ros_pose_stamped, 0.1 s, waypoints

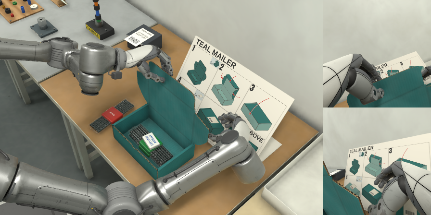R 768 -285 149, -16 76 -63, 91 36 20, 51, tips 13 17 134, 24 84 135, 7 84 136, -11 84 131. L 669 -119 286, 50 -28 -82, -87 -17 -47, 11, tips 16 -36 134, 25 -64 135, 7 -62 135, -11 -61 132. Base. Camera 257 -841 1047, 33 59 -74, 87 -49 0
right_pose: {position: {x: 0.7677, y: -0.2851, z: 0.1486}, orientation: {x: -0.472, y: -0.769, z: -0.313, w: 0.295}}
right_gripper: {position: 0.0509}
right_thumb: {thumb_x: 0.0131, thumb_y: 0.0170, thumb_z: 0.1337}
right_index: {index_x: 0.0245, index_y: 0.0839, index_z: 0.1355}
right_middle: {middle_x: 0.0068, middle_y: 0.0843, middle_z: 0.1356}
right_ring: {ring_x: -0.0114, ring_y: 0.0844, ring_z: 0.1313}
left_pose: {position: {x: 0.6694, y: -0.1193, z: 0.2863}, orientation: {x: -0.707, y: 0.640, z: -0.293, w: 0.067}}
left_gripper: {position: 0.0113}
left_thumb: {thumb_x: 0.0161, thumb_y: -0.0359, thumb_z: 0.1341}
left_index: {index_x: 0.0250, index_y: -0.0645, index_z: 0.1354}
left_middle: {middle_x: 0.0067, middle_y: -0.0622, middle_z: 0.1355}
left_ring: {ring_x: -0.0113, ring_y: -0.0605, ring_z: 0.1318}
base: {forward: 0.0000, left: 0.0000, turn_left: 0.000}

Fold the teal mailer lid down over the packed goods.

right_pose: {position: {x: 0.7677, y: -0.2843, z: 0.1483}, orientation: {x: -0.474, y: -0.770, z: -0.312, w: 0.293}}
right_gripper: {position: 0.0524}
right_thumb: {thumb_x: 0.0134, thumb_y: 0.0170, thumb_z: 0.1337}
right_index: {index_x: 0.0244, index_y: 0.0839, index_z: 0.1355}
right_ring: {ring_x: -0.0114, ring_y: 0.0841, ring_z: 0.1312}
left_pose: {position: {x: 0.6699, y: -0.1194, z: 0.2869}, orientation: {x: -0.706, y: 0.641, z: -0.295, w: 0.069}}
left_gripper: {position: 0.0003}
left_thumb: {thumb_x: 0.0173, thumb_y: -0.0412, thumb_z: 0.1341}
left_index: {index_x: 0.0250, index_y: -0.0580, index_z: 0.1355}
left_middle: {middle_x: 0.0067, middle_y: -0.0556, middle_z: 0.1355}
left_ring: {ring_x: -0.0113, ring_y: -0.0564, ring_z: 0.1318}
